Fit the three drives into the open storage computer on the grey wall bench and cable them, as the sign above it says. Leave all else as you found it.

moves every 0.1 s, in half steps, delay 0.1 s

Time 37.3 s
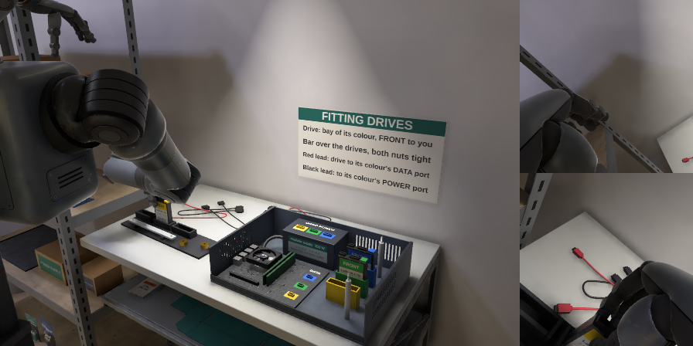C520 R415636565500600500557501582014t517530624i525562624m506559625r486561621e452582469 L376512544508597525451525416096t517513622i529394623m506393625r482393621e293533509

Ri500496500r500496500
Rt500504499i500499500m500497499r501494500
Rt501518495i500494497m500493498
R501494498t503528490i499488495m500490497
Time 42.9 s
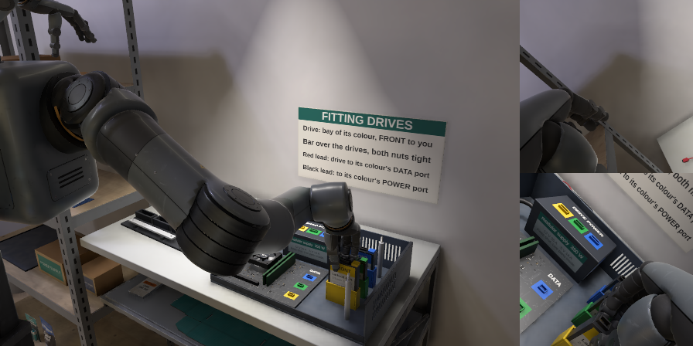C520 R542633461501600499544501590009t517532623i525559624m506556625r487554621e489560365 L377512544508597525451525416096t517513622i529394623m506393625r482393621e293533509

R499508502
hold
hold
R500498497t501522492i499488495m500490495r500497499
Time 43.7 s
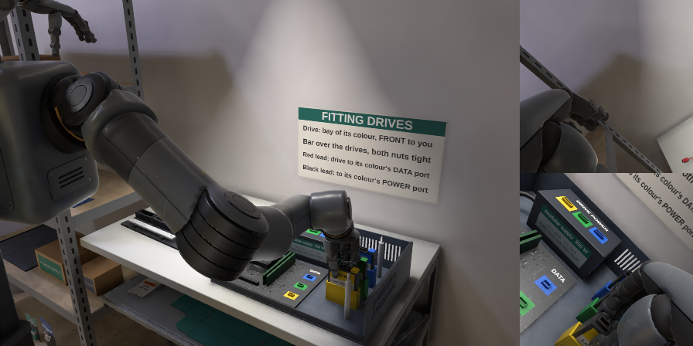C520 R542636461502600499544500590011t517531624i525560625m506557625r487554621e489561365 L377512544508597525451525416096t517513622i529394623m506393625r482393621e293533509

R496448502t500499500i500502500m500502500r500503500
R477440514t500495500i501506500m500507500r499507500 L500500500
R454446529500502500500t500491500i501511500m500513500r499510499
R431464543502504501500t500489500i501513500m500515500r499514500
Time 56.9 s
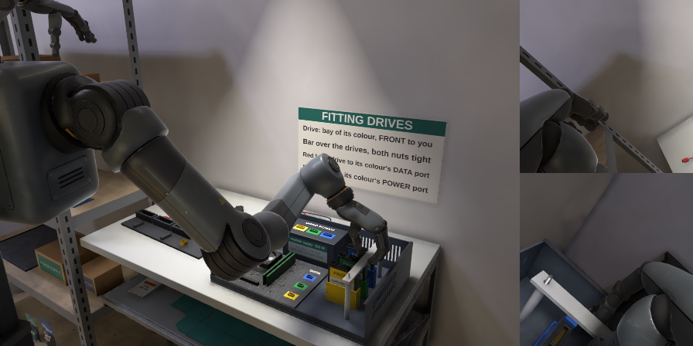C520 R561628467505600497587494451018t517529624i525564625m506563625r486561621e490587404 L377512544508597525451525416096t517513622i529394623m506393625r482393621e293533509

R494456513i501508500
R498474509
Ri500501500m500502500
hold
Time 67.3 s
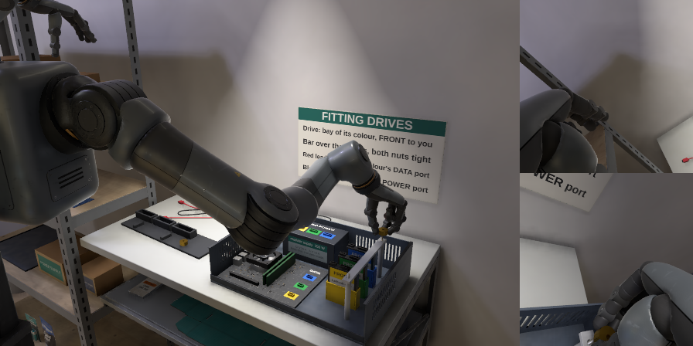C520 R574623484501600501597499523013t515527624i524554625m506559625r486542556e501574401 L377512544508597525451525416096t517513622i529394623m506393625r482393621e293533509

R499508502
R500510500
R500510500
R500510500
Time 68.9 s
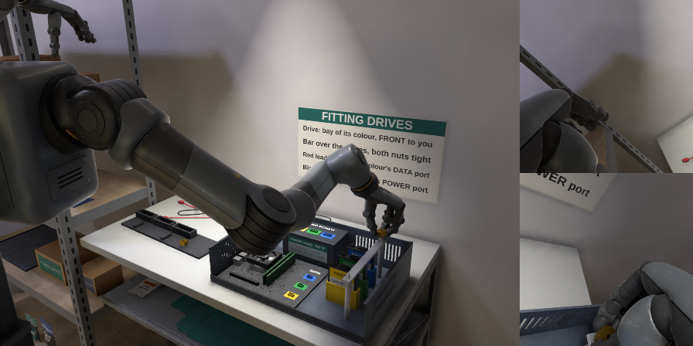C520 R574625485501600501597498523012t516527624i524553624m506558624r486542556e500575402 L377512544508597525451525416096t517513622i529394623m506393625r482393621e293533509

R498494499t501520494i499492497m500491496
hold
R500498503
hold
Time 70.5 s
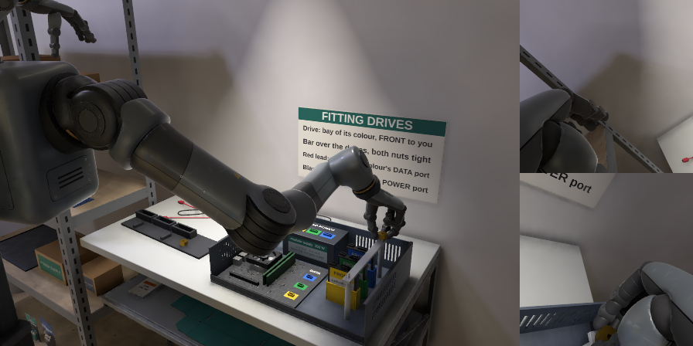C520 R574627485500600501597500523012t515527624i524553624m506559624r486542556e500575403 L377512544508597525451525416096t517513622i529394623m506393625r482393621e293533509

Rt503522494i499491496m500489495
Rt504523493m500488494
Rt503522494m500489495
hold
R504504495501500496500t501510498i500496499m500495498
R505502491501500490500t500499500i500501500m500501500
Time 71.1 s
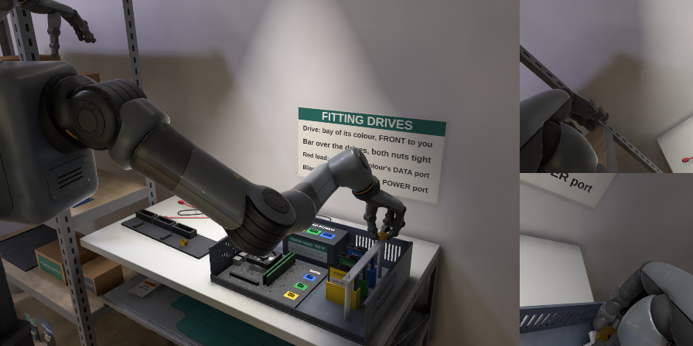C520 R574627485500600502597499523012t515527624i524552624m506558624r486542556e500575403 L376512544508597525451525416096t517513622i529394623m506393625r482393621e293533509

R502500489498500490500
R498502487498500496500t500499500i500502500m500502500
R521502481t499499500i500501500m500502500 L504498498
R556502475t499497499i500502499m500504500e515482507
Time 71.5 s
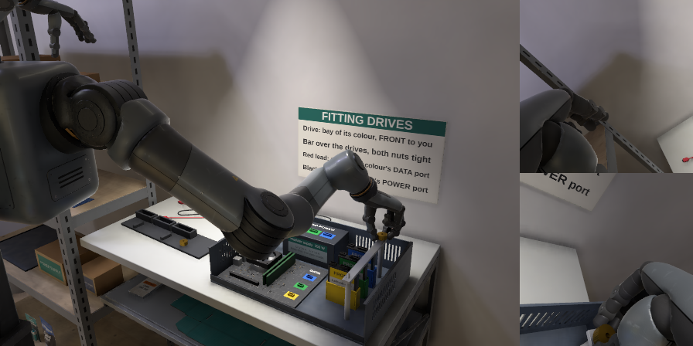C520 R574627484505600502597495524018t516524624i524556625m506560624r486542556e499576401 L376512545508597525451525416096t517513622i529394623m506393625r482393621e293533509

R550500482t500496499i501515499m500510500r500499505
R513502500t501497498i502520500m500515500r500497506
R486504517t502493499i502518501m500513500r500497507
R480500523t503493499r500499506
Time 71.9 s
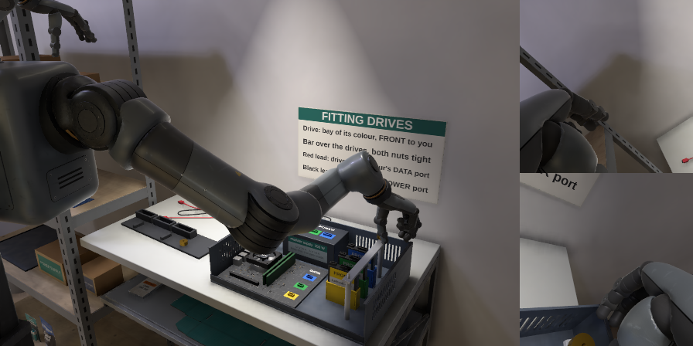C520 R581627481505600501597495524038t514517623i526571624m506572624r487540561e501574402 L377512544508597525451525417096t517513622i529394623m506393625r482393621e293532509

R482498530 L493500502
R492498533t506496501r500501503
R504498535t506500501 L497502503
R514500533t505503501
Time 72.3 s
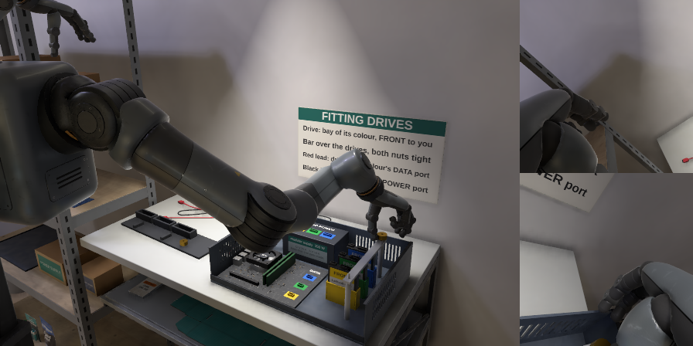C520 R578627487505600501597495524053t517507623i526577625m506577624r487540566e501575405 L376512544508597525451526417096t517513622i529394623m506393625r482393621e293532509

R486502498t501505500
R444502454t498506500 L501500498
R476498439t497505500 L500498494
R551496457
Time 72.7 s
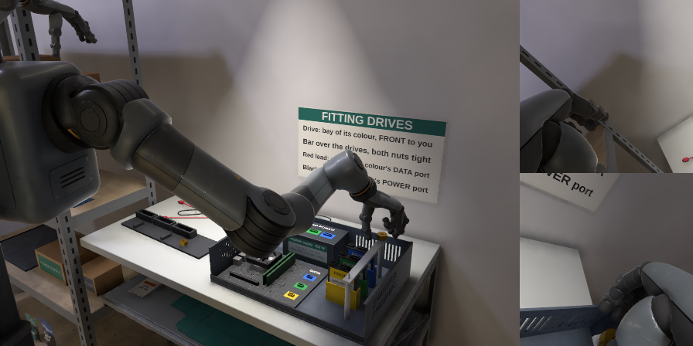C520 R573627484505600501597495524047t518513623i526577625m506577624r487540567e499576402 L377512545508597525451525416096t517513622i529394623m506393625r482393621e293533509

R563498488t499502500
R518504513
R486502522e502498504
R478500523
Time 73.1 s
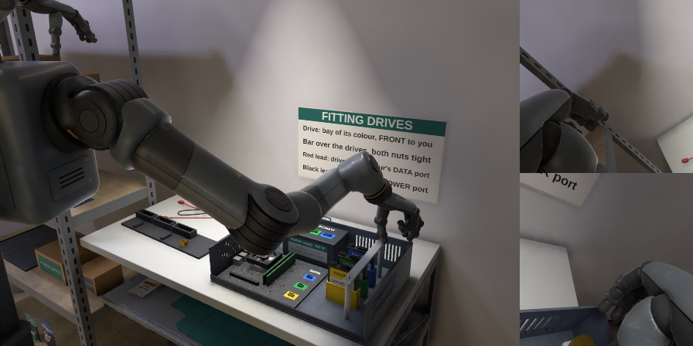C520 R581627481505600501597495524045t513516623i526577625m506578624r487540567e501574402 L377512544508597525451525416096t517513622i529394623m506393625r482393621e293532509

R482498527t506500501
R492500533t507501501 L497500503
R504500538t508503501
R513500540t508508500
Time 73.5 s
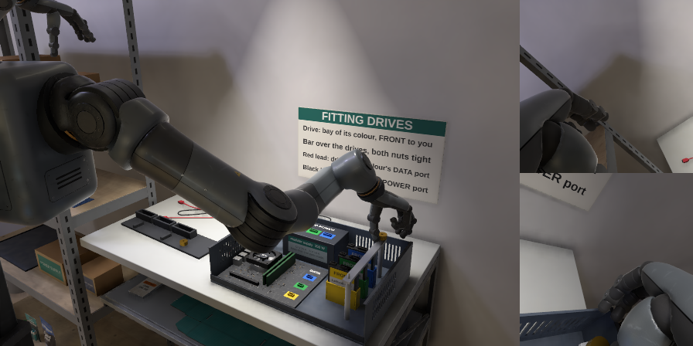C520 R578627486505600501597495524052t514508624i526577625m506577624r487540567e501575404 L376511544508596525451526417096t517513622i529394623m506393625r482393621e293532509

R488500505t505511500
R444502457t500505500
R477500438t497500500 L501498493
R551496454
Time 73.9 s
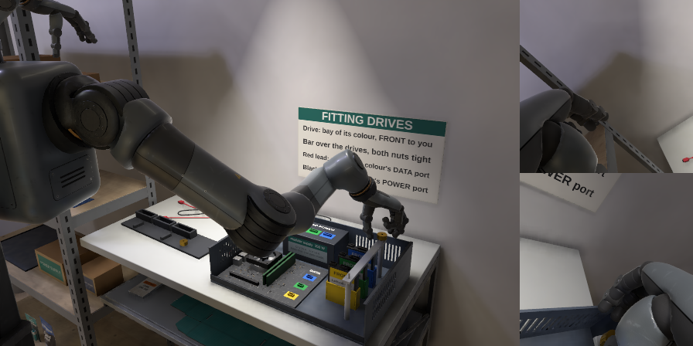C520 R573627485505600501597495524043t520518624i526577625m506577624r487540567e500576402 L377512545508597525451525416096t517513622i529394623m506393625r482393621e293533509

R561498487
R518502513
R485502524
R478500523t502500500 L494500500
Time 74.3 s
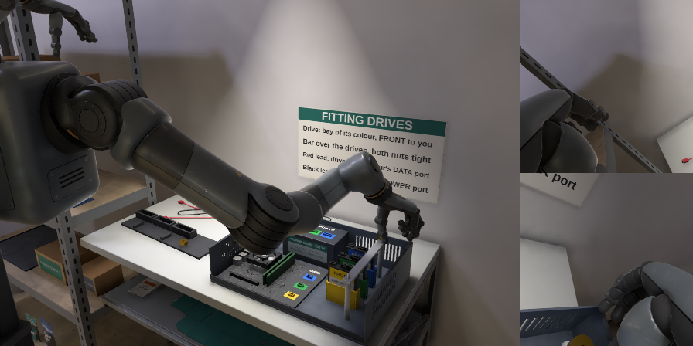C520 R581627481505600501597495524044t513516623i526577625m506578624r487540567e501574402 L378512545508597525451525416096t517513622i529394623m506393625r482393621e293532509

R481500528t505499500 L491498498
R490500536t507499500 L496500502
R502500541t508502500
R512500542t509507500 L502504507
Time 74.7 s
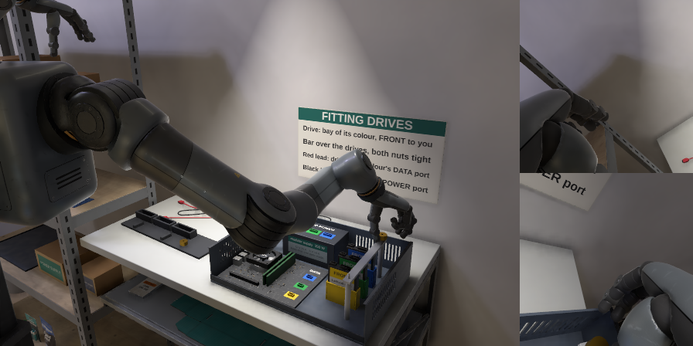C520 R578627486505600501597495524052t513508623i526577625m506578624r487540567e500575404 L376511544508596525451526417096t517513622i529394623m506393625r482393621e293533509

R487500502t506510500e501498490 L503502503
R446502456t501505500e486502427
R477498438t497501500e490496436 L501496493
R551496457e508486494
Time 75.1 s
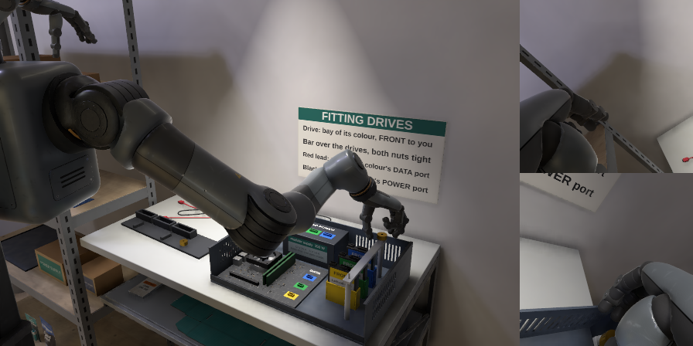C520 R573627484505600501597495524044t520517623i526577625m506578624r487540567e500575402 L377512545508597525451525416096t517513622i529394623m506393625r482393621e293533509

R561498487t497499500
R516504512
R483504522
R478500523 L496500499
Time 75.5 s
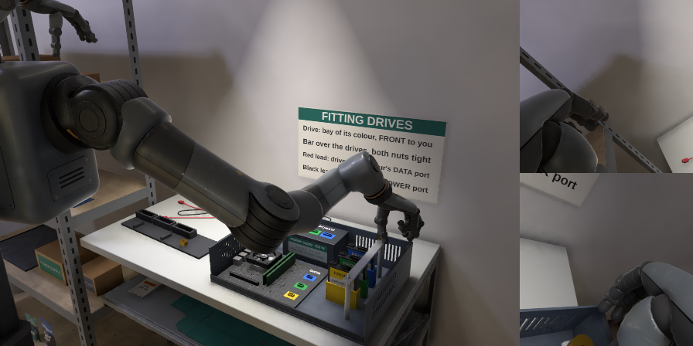C520 R581627481505600501597495524044t513516623i526577625m506578624r487540567e501573401 L378512545508597525451525416096t517513622i529394623m506393625r482393621e293532509

R482498530t505499501 L493498496
R491500535t507499501
R502500541t508502501
R510500540t509507501 L502504507
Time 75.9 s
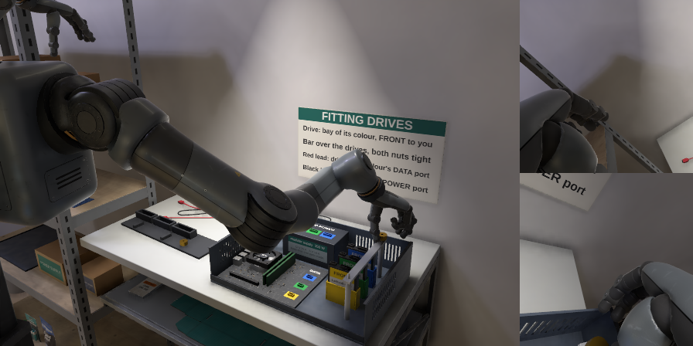C520 R578627485505600501597495524052t513508623i526577625m506578624r487540567e501575404 L376511543508596525451526417096t517513622i529394623m506393625r482393621e293532509

R488500505t506511500
R444502457t501506500
R442498445t497501499 L501498493
R471496467
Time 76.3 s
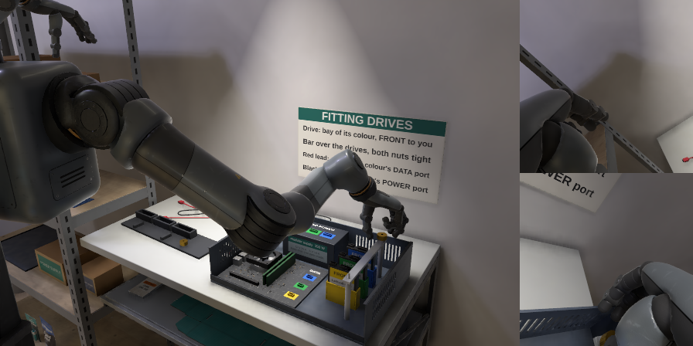C520 R572627485505600501597495524043t520517624i526577625m506578624r487540567e500576402 L377512545508597525451525416096t517513622i529394623m506393625r482393621e293533509

hold
R500504506t499499500 L503502508
hold
hold
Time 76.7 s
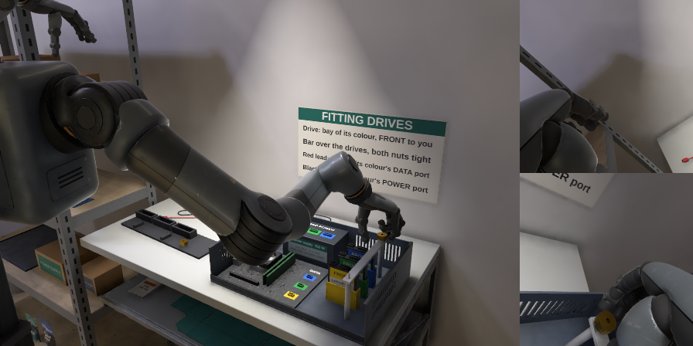C520 R570627482505600501597495524045t517516623i526578625m506578624r487540567e498576397 L377512545508597525451525416096t517513622i529394623m506393625r482393621e293532509

L497498495
hold
R499498502
hold
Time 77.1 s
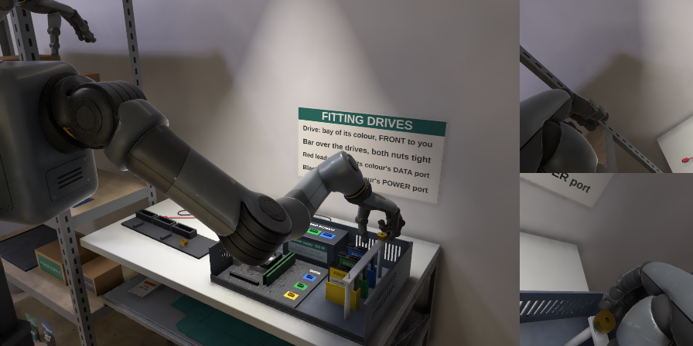C520 R570627482505600501597495524045t517516623i526577625m506578624r487540567e498576397 L377512544508597525451526416096t517513622i529394623m506393625r482393621e293532509

R499500504 L499500502
R499500502
R514500496
R557500489e517482517
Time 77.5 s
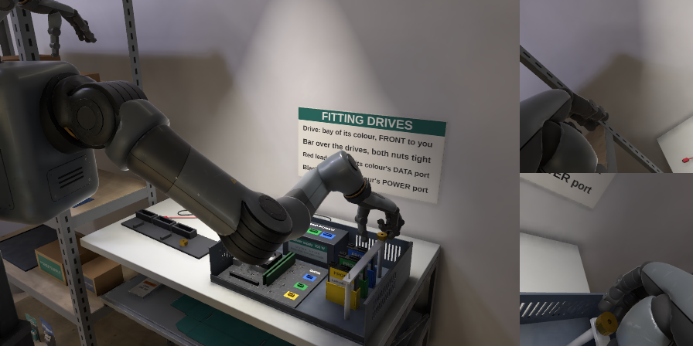C520 R570627483505600501597495524045t517516623i526577625m506578624r487540567e498576398 L376512544508597525451525416096t517513622i529394623m506393625r482393621e293533509

R581500488
R544500501
R498500511
R479498521t502503500
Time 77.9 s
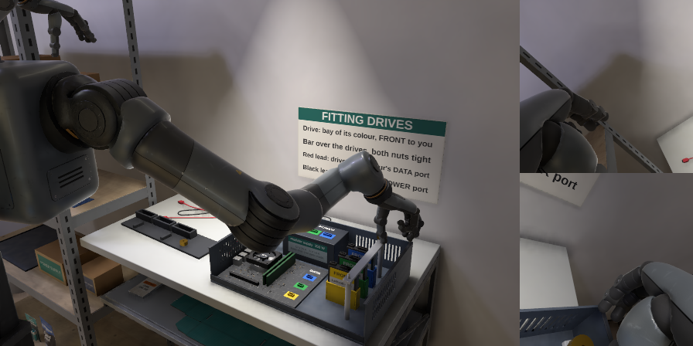C520 R581627481505600501597495524047t514514623i526577625m506578624r487540567e501573402 L377512544508597525451525416096t517513622i529394623m506393625r482393621e293532509

R481498526
R487500531t505502500
R497500534t507504500
R508498536t508508500
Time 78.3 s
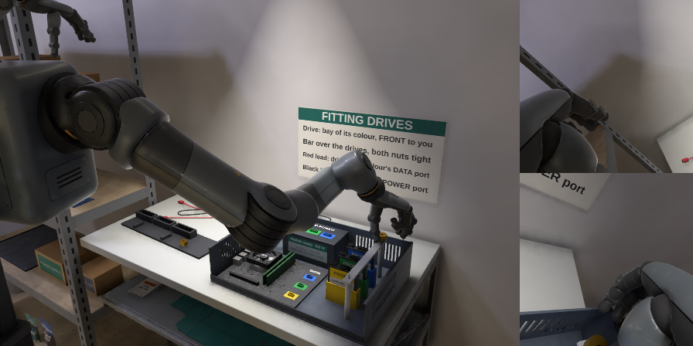C520 R578627485505600501597495524051t513510623i526577625m506578624r487540567e501574403 L376511544508597525451526417096t517513622i529394623m506393625r482393621e293532509

R504498522t506511500
R466502481t503511500
R452502445t499501500 L503500497
R512498447t497498500
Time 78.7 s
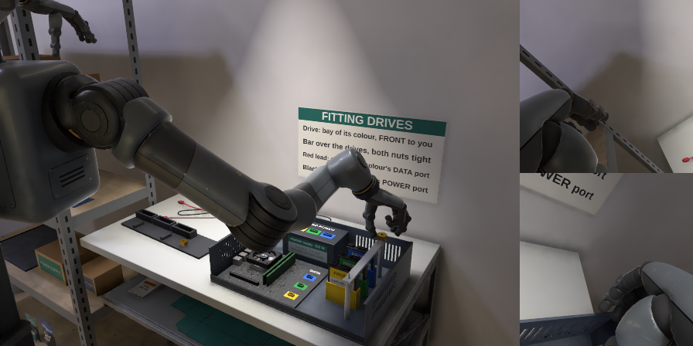C520 R574627486505600501597495524041t520520623i526577625m506578624r487540567e500575405 L377512545508597525451525416096t517513622i529394623m506393625r482393621e293532509

R563496470t497496500
R543500500e514486517
R497504519
R479502524
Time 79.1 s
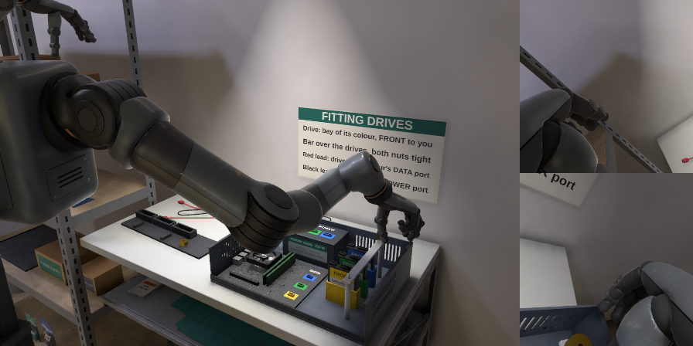C520 R581627481505600501597495524044t515516623i526577625m506578624r487540567e501573401 L377512544508597525451525416096t517513622i529394623m506393625r482393621e293532509

R479498524
R487498531t506500501 L494498500
R497500537t507502501
R509500539t508505501
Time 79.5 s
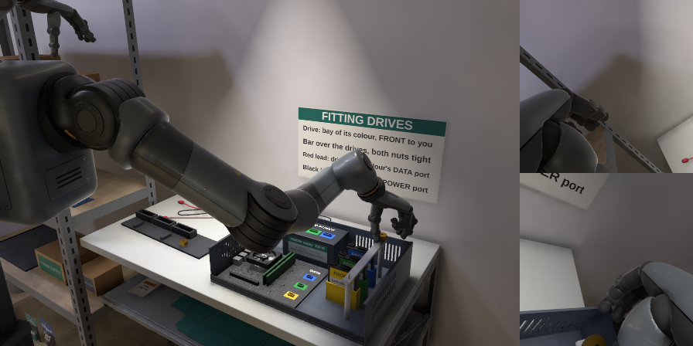C520 R578627485505600501597495524051t513510623i526577625m506578624r487540567e501574403 L376511544508596525451526417096t517513622i529394623m506393625r482393621e293532509

R504500522t506509500
R465500480t503509500
R451500444t499503499 L501500496
R513498445t497500500 L499498492
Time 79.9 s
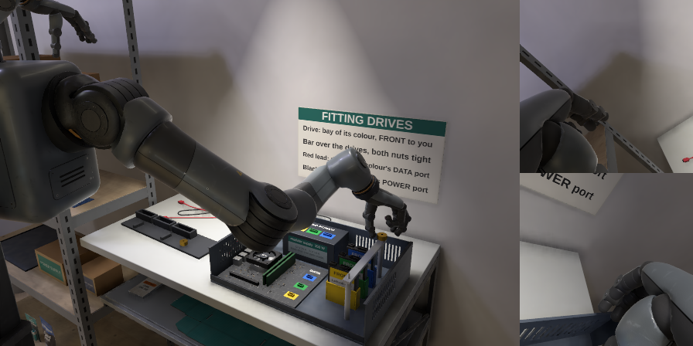C520 R574627486505600501597495524043t520517624i526577625m506578624r487540567e500575405 L377512545507597525451525416096t517513622i529394623m506393625r482393621e293532509

R565498471t497498500
R543500503
R497504519
R478502523 L497500503
